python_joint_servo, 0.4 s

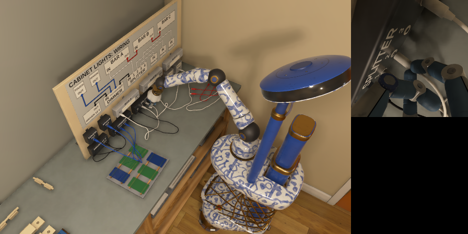R joints 18 47 38 78 -42 43 -151, 710 52 50, 41 2 -91, -91 -3 -41, 15, tips 0 28 102, 7 6 143, -8 6 143. Torso joints 477. Base. Camera -147 976 1360, 38 -53 -76, -82 -57 0
arm.servo_j([0.309, 0.823, 0.662, 1.354, -0.733, 0.756, -2.636])
arm.gripper.move(0.015)
arm.move_thumb(0.000, 0.028, 0.102)
arm.move_index(0.007, 0.006, 0.143)
arm.move_middle(-0.008, 0.006, 0.143)
torso.move(0.477)
base.move(0.000, 0.000, 0.000)

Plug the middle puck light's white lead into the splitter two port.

arm.servo_j([0.291, 0.862, 0.662, 1.279, -0.735, 0.781, -2.659])
arm.gripper.move(0.004)
arm.move_index(-0.008, -0.002, 0.133)
arm.move_middle(0.008, -0.002, 0.133)
